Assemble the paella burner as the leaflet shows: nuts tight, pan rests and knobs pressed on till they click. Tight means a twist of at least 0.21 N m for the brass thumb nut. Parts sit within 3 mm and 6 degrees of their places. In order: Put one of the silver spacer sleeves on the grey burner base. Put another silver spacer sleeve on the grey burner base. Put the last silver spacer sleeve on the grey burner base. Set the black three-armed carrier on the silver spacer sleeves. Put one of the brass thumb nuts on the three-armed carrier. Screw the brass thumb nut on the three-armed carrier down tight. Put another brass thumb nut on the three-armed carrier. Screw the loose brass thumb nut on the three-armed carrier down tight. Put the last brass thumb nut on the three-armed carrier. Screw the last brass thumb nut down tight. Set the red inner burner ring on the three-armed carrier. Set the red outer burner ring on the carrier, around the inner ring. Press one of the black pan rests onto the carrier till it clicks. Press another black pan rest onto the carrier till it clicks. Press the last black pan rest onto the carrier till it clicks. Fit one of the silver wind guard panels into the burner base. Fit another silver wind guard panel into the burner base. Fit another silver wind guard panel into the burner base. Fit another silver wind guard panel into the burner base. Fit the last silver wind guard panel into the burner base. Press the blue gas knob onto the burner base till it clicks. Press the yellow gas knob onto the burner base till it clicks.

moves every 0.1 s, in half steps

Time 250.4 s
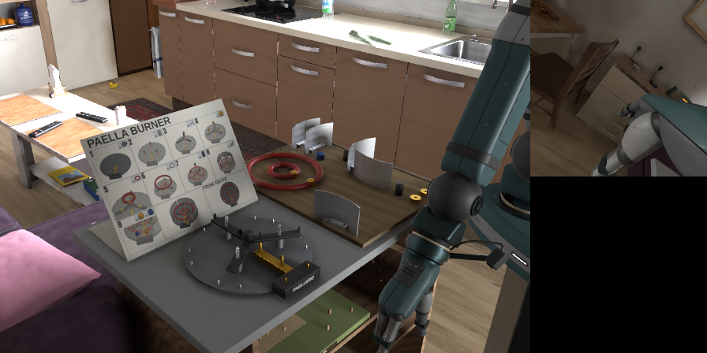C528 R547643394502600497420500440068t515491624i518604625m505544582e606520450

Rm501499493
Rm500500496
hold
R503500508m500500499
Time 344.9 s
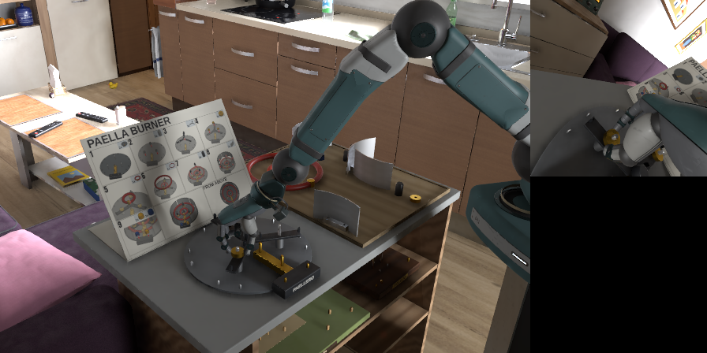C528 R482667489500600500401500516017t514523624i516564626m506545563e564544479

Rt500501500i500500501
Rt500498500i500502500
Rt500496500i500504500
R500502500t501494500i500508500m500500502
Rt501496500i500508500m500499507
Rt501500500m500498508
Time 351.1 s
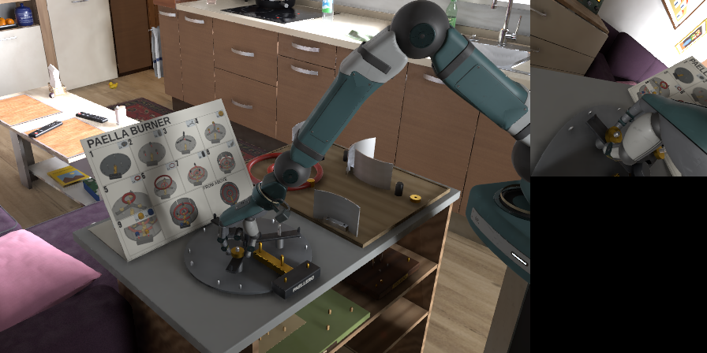C528 R483668489500600500401500516016t516525624i515568626m507545569e564545479

Rt495497500i504503500
Rt487501500i511499500
Rt483506500i516494500
Rt485509500i514492500
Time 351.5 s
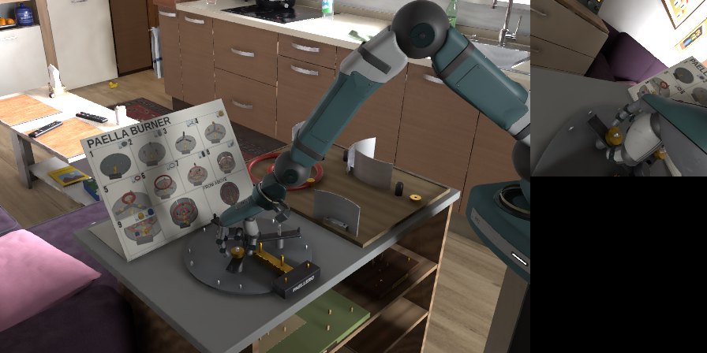C528 R483668489500600500401500516017t505524624i526569626m507545569e564545479

Rt494510499i506491499
Rt504512499i497489498
Rt510514498i492486496
Rt512508500i493489497
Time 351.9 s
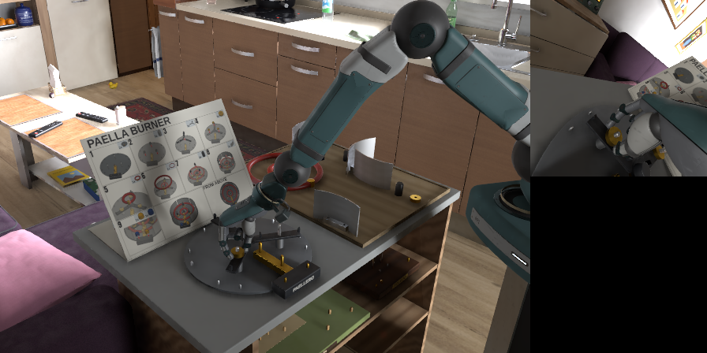C528 R483668489500600500401500516002t500535624i530560625m507545569e564545479

hold
Rt511506499i493490496
Rt512507498i493490496
Rt512508497i492490495
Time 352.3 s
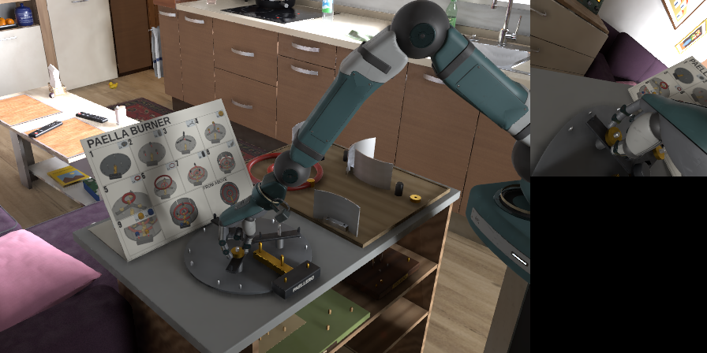C528 R483668489500600500401500516006t504532624i527562626m507545569e564545479

Rt513510496i493489495
Rt513511496i493488495
Rt512513496i494487496
hold
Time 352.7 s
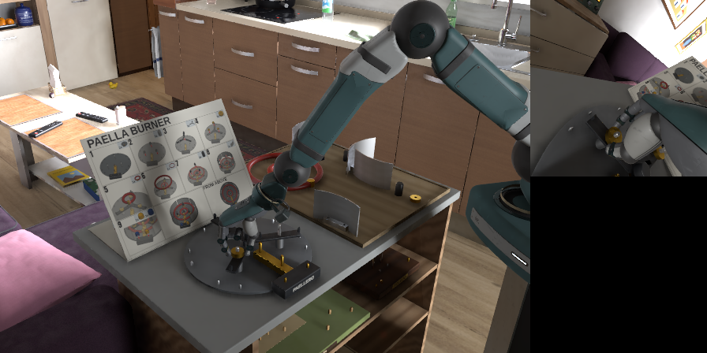C528 R483668489500600500401500516012t511528624i519565625m507545569e564545479

Rt504499499i497501500
Rt502497499i499503500
Rt502495500i500504500
Rt498497500i502503500
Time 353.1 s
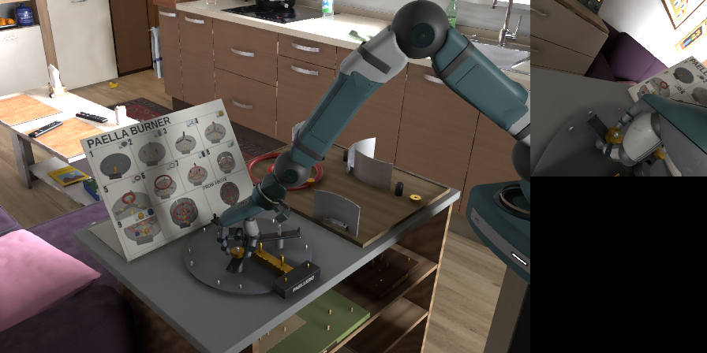C528 R483668489500600500401500516018t516524624i515569626m507545569e564545479

Rt491499500i509501500
Rt484504500i514496500
Rt483508500i515492500
Rt490509500i509491499
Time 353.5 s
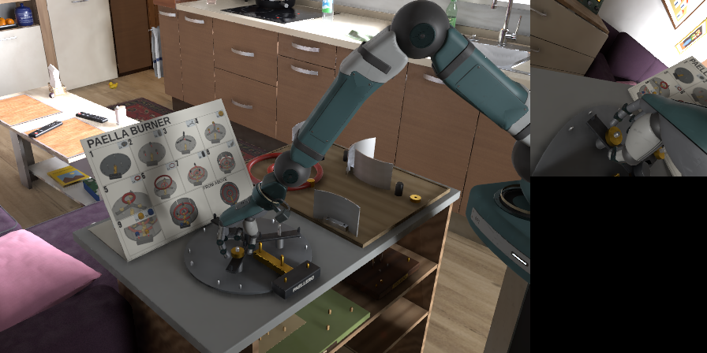C528 R483668489500600500401500516015t501526624i529567626m507545569e564545479

Rt500511499i501490498
Rt509513499i494487497
Rt511513498i492487496
Rt511508500i493490497
